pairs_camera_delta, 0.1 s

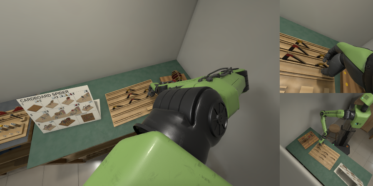R 86 4 818, -13 54 83, -11 -84 53, 20, tips 15 29 125, 24 65 126, 6 64 125, -10 40 66. Base. Head -52 58. Camera 846, 0 -53 -85

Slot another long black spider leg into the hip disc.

position x=+0 y=+0 z=+0 rotation rx=+0.0 ry=+0.1 rz=+0.0 grip=+1 thumb thumb_x=+0 thumb_y=+0 thumb_z=+0 ring ring_x=+0 ring_y=+1 ring_z=-1 | base forward=+0 left=+0 turn_left=+6.1 | head pan=+0.1 tilt=+0.0
